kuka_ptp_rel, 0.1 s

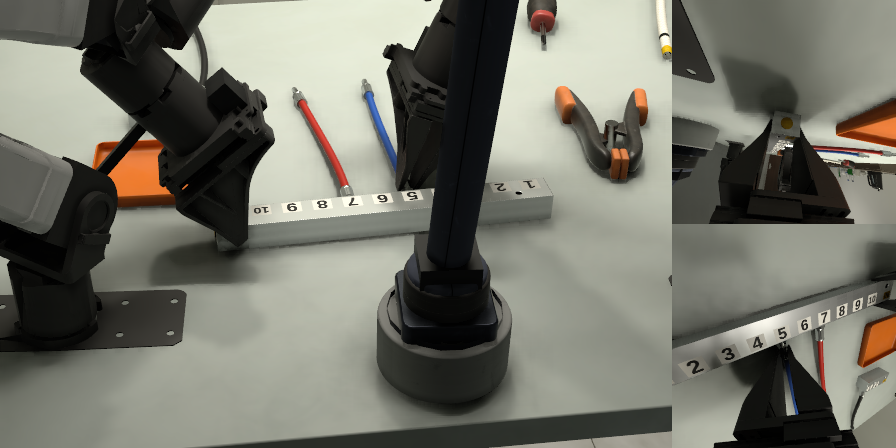R joints 50 11 120 32 73 45, 216 5 22, -4 40 -92, -11 91 40, 10. L joints 34 -45 160 38 61 -42, 164 164 17, 7 -62 -78, 99 12 0, 30. Camera -638 103 578, 82 -3 -58, -4 -100 -1

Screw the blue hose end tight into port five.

R: PTP_REL {A1 3.54, A2 6.74, A3 -10.54, A4 11.63, A5 7.38, A6 2.85}
R: GRIP(4.8)
L: GRIP(19.9)
